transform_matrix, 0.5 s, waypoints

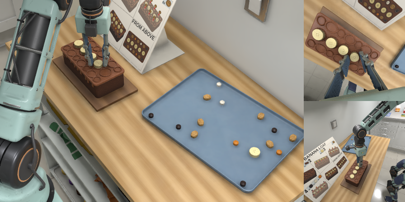R 451 368 107, 0 0 -100, 75 -66 0, 34. Base. Camera -61 -625 1066, 41 56 -72, 81 -59 0
matrix: 0.658 0.753 0.002 0.451 0.753 -0.658 -0.002 0.368 0.000 0.003 -1.000 0.107; gripper: 0.034
base: 0.000 0.000 0.000

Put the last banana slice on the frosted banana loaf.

matrix: 0.658 0.753 0.002 0.455 0.753 -0.658 -0.002 0.358 0.000 0.003 -1.000 0.139; gripper: 0.041
